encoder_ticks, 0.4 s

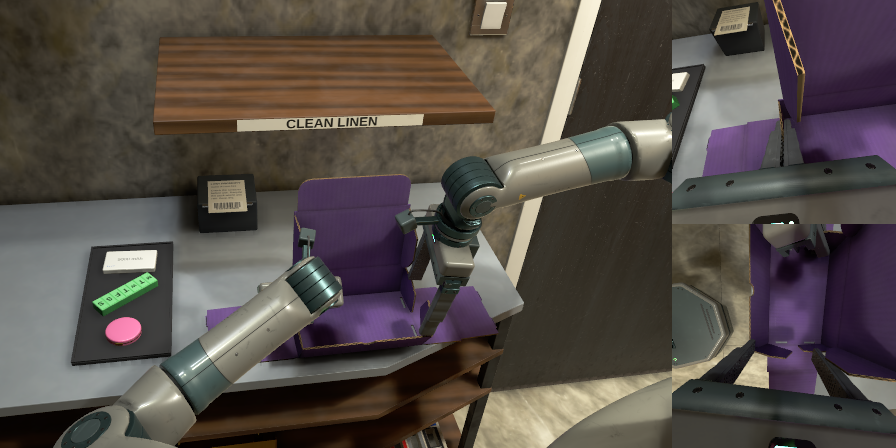R joints 99 32 -102 114 -97 76 -168, 585 -107 84, 19 5 -98, 93 -33 16, 105. L joints 61 29 -70 107 32 -78 58, 720 78 20, 65 -15 -75, -23 -97 0, 2. Torso joints 666. Base. Camera -70 409 827, 72 -37 -59, -42 -90 6
3172,2416,890,3343,947,2914,134,105,2739,2381,1251,3269,2406,1155,2708,2,666,0,0,2048

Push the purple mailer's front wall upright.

3175,2412,881,3355,904,2919,173,105,2731,2379,1247,3260,2406,1163,2705,0,665,0,0,2048
